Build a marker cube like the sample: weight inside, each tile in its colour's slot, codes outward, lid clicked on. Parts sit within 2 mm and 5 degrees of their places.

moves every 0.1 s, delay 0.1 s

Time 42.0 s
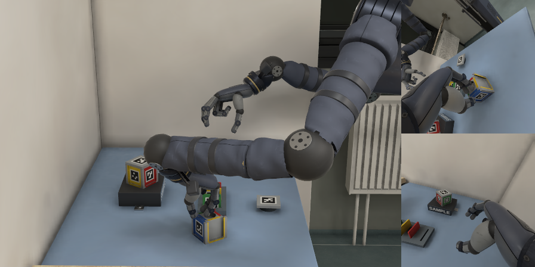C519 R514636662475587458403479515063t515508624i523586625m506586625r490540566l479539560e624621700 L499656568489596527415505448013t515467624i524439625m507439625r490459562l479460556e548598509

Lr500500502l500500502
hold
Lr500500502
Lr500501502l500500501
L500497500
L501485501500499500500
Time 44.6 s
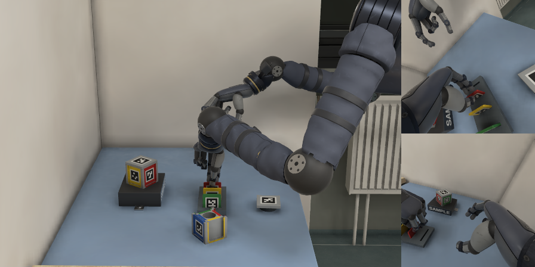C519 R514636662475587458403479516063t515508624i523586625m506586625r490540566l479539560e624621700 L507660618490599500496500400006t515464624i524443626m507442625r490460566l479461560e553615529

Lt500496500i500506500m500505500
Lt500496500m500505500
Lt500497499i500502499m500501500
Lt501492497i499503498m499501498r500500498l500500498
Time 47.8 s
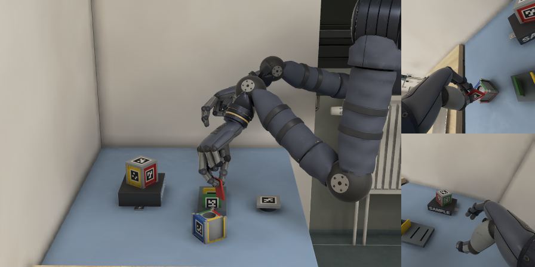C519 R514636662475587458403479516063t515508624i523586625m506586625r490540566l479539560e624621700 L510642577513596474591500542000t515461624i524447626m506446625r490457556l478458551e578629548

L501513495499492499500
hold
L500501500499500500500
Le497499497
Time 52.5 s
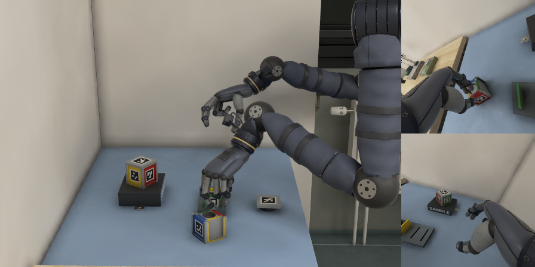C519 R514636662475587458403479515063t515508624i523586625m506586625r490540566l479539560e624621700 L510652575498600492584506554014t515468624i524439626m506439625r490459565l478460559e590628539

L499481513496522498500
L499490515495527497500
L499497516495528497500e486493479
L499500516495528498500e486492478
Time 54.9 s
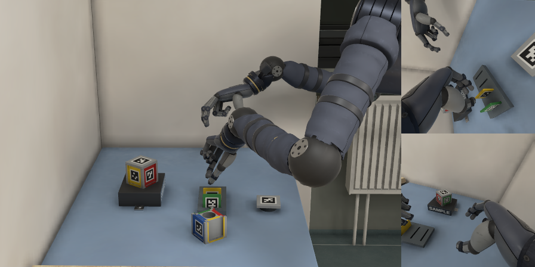C519 R514636662475587458403479516063t515508624i523586625m506586625r490540566l479539560e624621700 L507653609454589502497501400014t515468624i524439626m506439625r490460566l479461560e552602510

hold
hold
L501511500
L501520500t500496500i500505500m500504500
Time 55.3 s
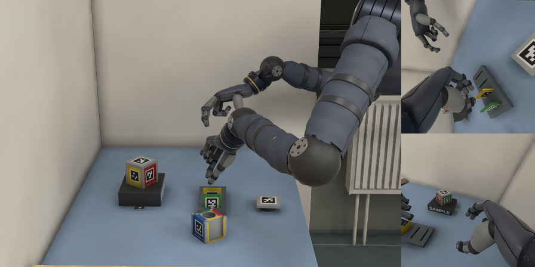C519 R514636662475587458403479515063t515508624i523586625m506586625r490540566l479539560e624621700 L507653609454589502496500400014t515468624i524439626m506439625r490460566l479461560e552601510

L501522500t500495500i500506500m500505500
L500516500t500495500i500506500m500505500
L500508500t500495500i500506500m500505500
Lt500496500i500506500m500505500
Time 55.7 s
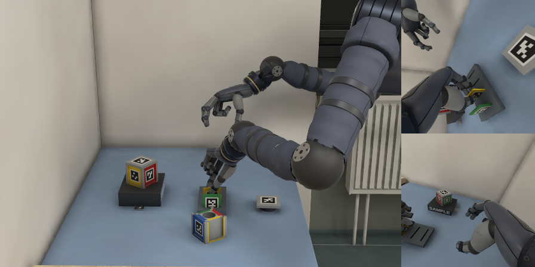C519 R514636662475587458403479516063t515508624i523586625m506586625r490540566l479539560e624621700 L507661609454589502496500400003t515463624i524445626m506444625r490460566l479461560e554604511

L500500500t500499500i500504500m500503500
Lt500495498i499503498m500501498r500500499l500500499
Lt501490496i498504497m500502497r500500497l500500498
Lt501487495i498505497m500503497l501500497
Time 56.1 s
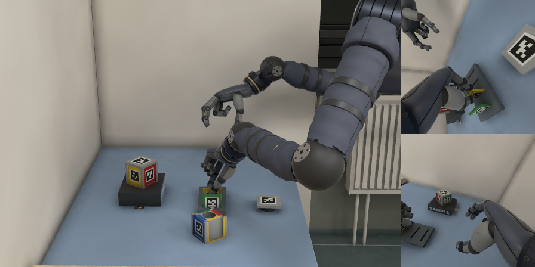C519 R514636662475587458403479516063t515508624i523586625m506586625r490540566l479539560e624621700 L507661609454589502496500400000t515462624i524447626m506446625r490460565l479461559e554604511

Lm499504498r500500497
Lt501490497i499507498r500500497l501500497
L501498500r500500497
L501489500m500505498r500500497l500500498
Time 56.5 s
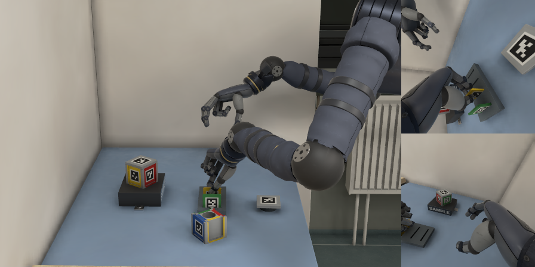C519 R514636662475587458403479515063t515508624i523586625m506586625r490540566l479539560e624621700 L507661609454589502496500400000t515461624i524446626m506446625r490460562l479461556e554604511

L500477499r500500497l500500498
L499463496500499500500
L500455491500496501500r500499498l500499498
L502464474499489503500
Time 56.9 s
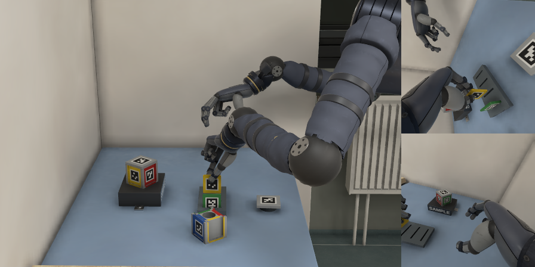C519 R514636662475587458403479515063t515508624i523586625m506586625r490540566l479539560e624621700 L507649608454589502497500400000t515461624i524447626m506446625r491460559l479461553e552601509

L503479456499481506500
L503490446499477508500t502489496r499499499l500499499
L503496443498476508500
L502501444497476508500
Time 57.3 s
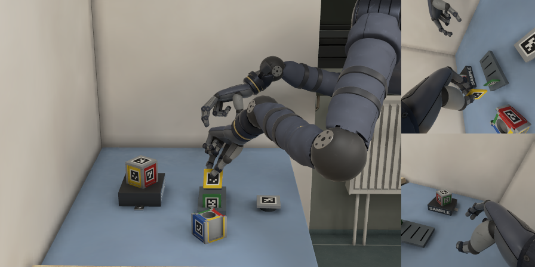C519 R514636662475587458403479515063t515508624i523586625m506586625r490540566l479539560e624621700 L508641586448584485528500404000t515461624i524447626m506446625r490459557l479459552e564592494

L501506447496477508500r500499499l500499499
L501513458496482506500
L501517472497488504500
L501513486498494502500r500498499
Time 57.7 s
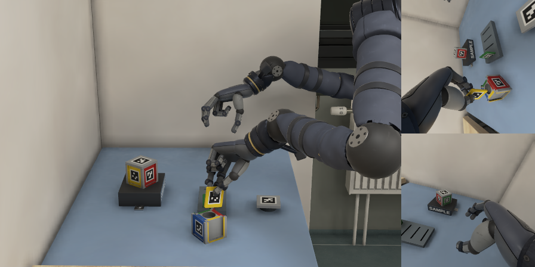C519 R514636662475587458403479515063t515508624i523586625m506586625r490540566l479539560e624621700 L508645568447578468552500414000t515461624i524447626m506446625r490458556l478458551e575589489

L501506495
hold
hold
L500500500501499501500
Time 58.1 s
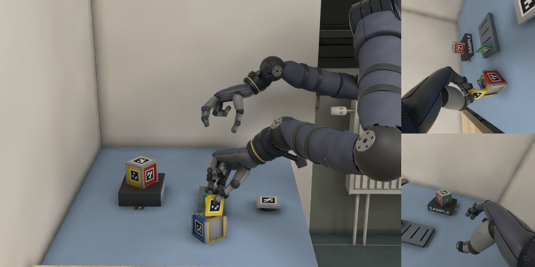C519 R514636662475587458403479516063t515508624i523586625m506586625r490540566l479539560e624621700 L508646566447578466553500415000t515461624i524447626m506446625r490457556l478458551e577590489

L501500500503498502500
L501500500504498503500
L501501500504499503500
L500507500
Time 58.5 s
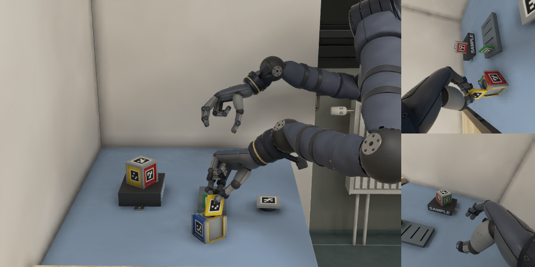C519 R514636662475587458403479515063t515508624i523586625m506586625r490540566l479539560e624621700 L509646566445578468555505417000t515461624i524447626m506446625r490457556l478458551e579591489

L500511500501500501500
L500508502
L500503504
L502500505
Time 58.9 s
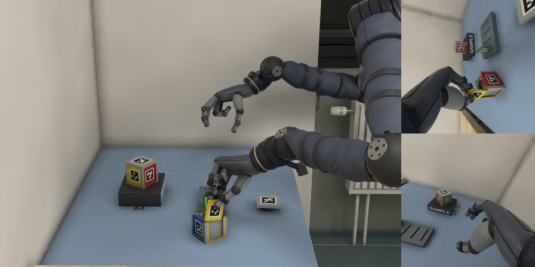C519 R514636662475587458403479515063t515508624i523586625m506586625r490540566l479539560e624621700 L509649567444577470555507417000t515461624i524447626m506446625r490457556l478458551e582593490

L505500504501500499500
L502500501503502495500
L497501498506504490500
L494502496507503488500
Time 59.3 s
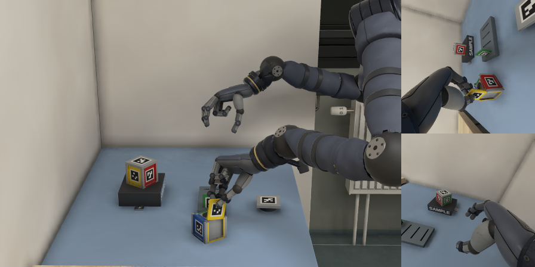C519 R514636662475587458403479515063t515508624i523586625m506586625r490540566l479539560e624621700 L509650568447581473554507416000t515461624i524447626m506446625r490457556l478458551e581593490

L494503496507501489500
L496505498505498493500
L499508499502497497500t503490497i498507497m500504499
L501512499
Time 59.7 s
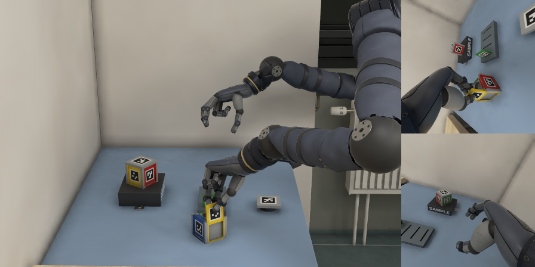C519 R514636662475587458403479515063t515508624i523586625m506586625r490540566l479539560e624621700 L508652567459589480555507417000t515461624i524447626m506445625r490457556l478458551e575586488

L501513499500499500500
L500509500500499500500
hold
hold
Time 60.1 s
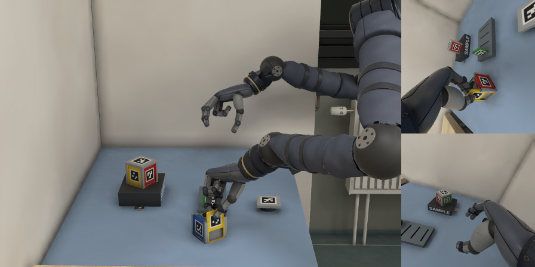C519 R514636662475587458403479515063t515508624i523586625m506586625r490540566l479539560e624621700 L508656567459589479556507418000t515461624i524448625m507446625r490457556l478458551e576589489

Lt502492497i499504498m499503498
Lt501497499i500502499m500501499
Lt500501500i500499500m500499500
Lt500502500i500498500m500498500
Lt500503500i500496500m500496500
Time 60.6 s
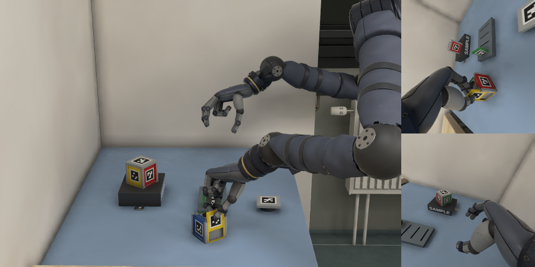C519 R514636662475587458403479515063t515508624i523586625m506586625r490540566l479539560e624621700 L508656567459589479556507418001t515463624i524448625m507445625r490457556l478458551e576589489

Lt500504500i500495500m500495500
Lt500505500i501491501m500494500r500502504l500502504
Lt500502500i500490501m500496500l500501503
Lt500501500i500493501m500498500r500502507l501502506
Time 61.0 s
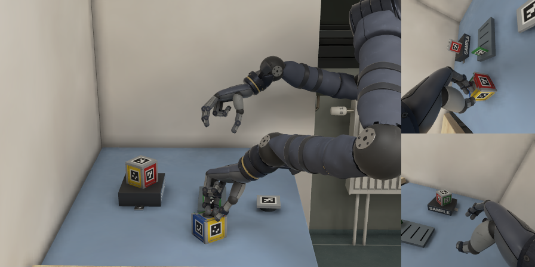C519 R514636662475587458403479516063t515508624i523586625m506586625r490540566l479539560e624621700 L508656567459589479556507418014t515468624i524439625m507439625r490458559l478460553e576589489

Li500499500r500501504
Lr500500504l500500503
Li500502500r500500502l500500502
Lr500500502l500500502
Lr500500502
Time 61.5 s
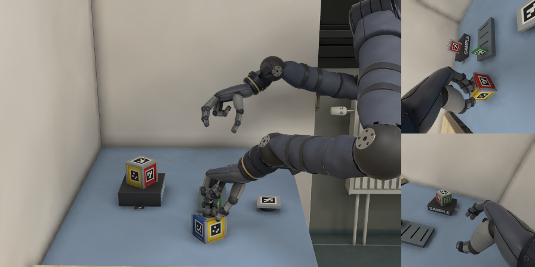C519 R514636662475587458403479515063t515508624i523586625m506586625r490540566l479539560e624621700 L508656567459589479556507418014t515468624i524438626m507438625r490459565l478461559e576589489

hold
L500497500r500501501
L500485501500501499500
L500474504501502497500
L498476513505508491500
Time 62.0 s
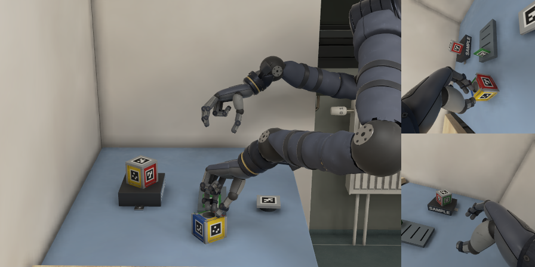C519 R514636662475587458403479515063t515508624i523586625m506586625r490540566l479539560e624621700 L508652567460589480555506417014t515468624i524439626m507438625r490460566l479461559e575587488

L497484523508515484500
L495491526507517481500
L495496525506515481500
L495500525506515481500
